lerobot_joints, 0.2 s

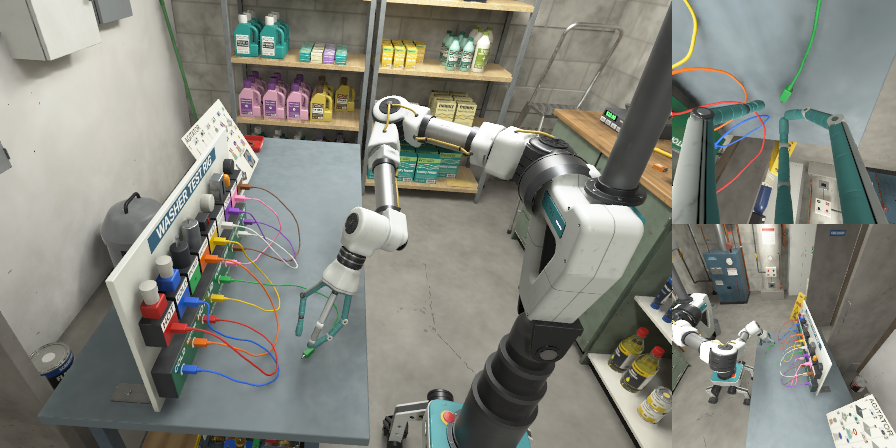R joints 98 32 -121 130 43 -48 -28, 499 81 55, 29 42 -86, -82 57 0, 23, tips 0 -40 199, 7 4 198, -5 2 198. Torso joints 297. Base. Camera 395 642 783, 10 -81 -57, -99 -16 6
{"j1.pos": 97.7, "j2.pos": 32.3, "j3.pos": -120.7, "j4.pos": 129.7, "j5.pos": 43.0, "j6.pos": -47.6, "j7.pos": -27.9, "grip.pos": 13, "thumb_x.pos": 0.0, "thumb_y.pos": -40.1, "thumb_z.pos": 199.3, "index_x.pos": 6.5, "index_y.pos": 3.5, "index_z.pos": 198.4, "middle_x.pos": -4.8, "middle_y.pos": 2.5, "middle_z.pos": 198.4, "t1.pos": 297.2, "forward.pos": 0.0, "left.pos": 0.0, "turn_left.pos": 0.0}

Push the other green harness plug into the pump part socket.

{"j1.pos": 97.7, "j2.pos": 32.3, "j3.pos": -120.7, "j4.pos": 129.8, "j5.pos": 43.0, "j6.pos": -47.6, "j7.pos": -28.0, "grip.pos": 10, "thumb_x.pos": 0.0, "thumb_y.pos": -39.8, "thumb_z.pos": 199.3, "index_x.pos": 2.8, "index_y.pos": 1.5, "index_z.pos": 197.7, "middle_x.pos": -2.4, "middle_y.pos": 1.3, "middle_z.pos": 198.0, "t1.pos": 297.2, "forward.pos": -0.1, "left.pos": -0.1, "turn_left.pos": 0.0}
